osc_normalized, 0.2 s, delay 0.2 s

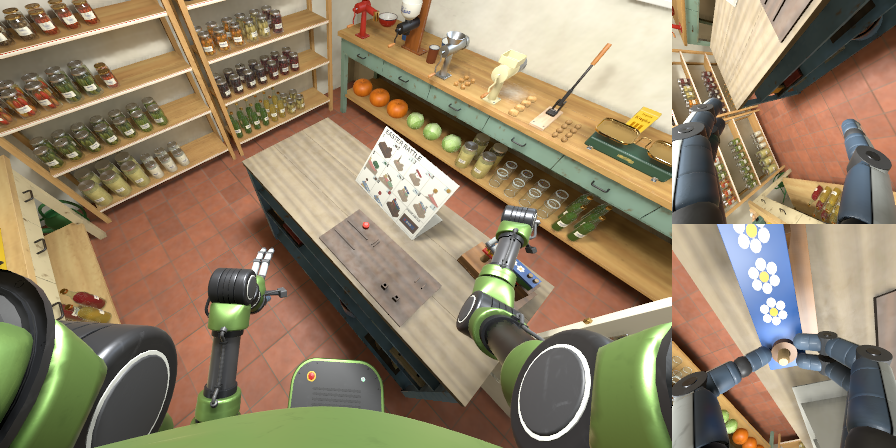R 566 -559 156, -1 -1 -100, -44 90 -1, 22, tips 0 -21 129, 12 18 131, -12 19 131. L 370 220 271, 69 0 -72, -72 0 -69, 126, tips 0 75 145, 12 -74 147, -12 -74 147. Base. Camera 102 3 987, 54 3 -84, 6 -100 0

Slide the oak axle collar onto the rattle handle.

[0.000, 0.000, 0.000, 0.000, 0.000, 0.000, 0.44, 0.000, 0.000, 0.000, 0.000, 0.000, 0.000, 0.000, 0.000, 0.000, 0.000, 0.000, 0.000, 0.000, 0.000, 0.000, -1.00, 0.000, 0.000, 0.000, 0.000, 0.000, 0.000, 0.000, 0.000, 0.000, 0.000, 0.000, 0.000]
